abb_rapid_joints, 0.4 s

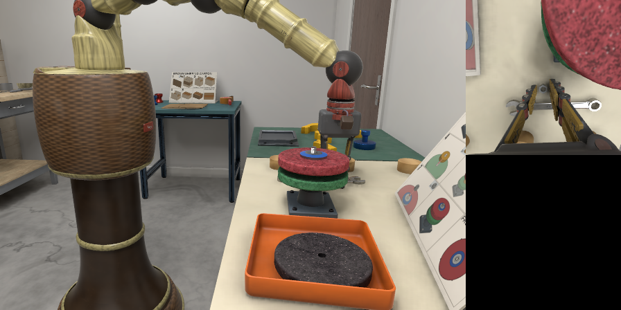R joints 12 73 16 35 0 56 -114, 824 -165 23, -1 0 -100, -98 -22 1, 29. Torso joints 383. Camera 800 -1010 324, -27 92 -28, 96 28 0
MoveAbsJ [11.8,73.2,15.9,34.6,0.1,56.4,-114.5], vmax, fine, tool0;
g_MoveTo 29.4;
Set_torso [383.3];

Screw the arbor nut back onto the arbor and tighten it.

MoveAbsJ [11.8,73.4,15.8,34.5,0.1,56.5,-114.5], vmax, fine, tool0;
g_MoveTo 9.4;
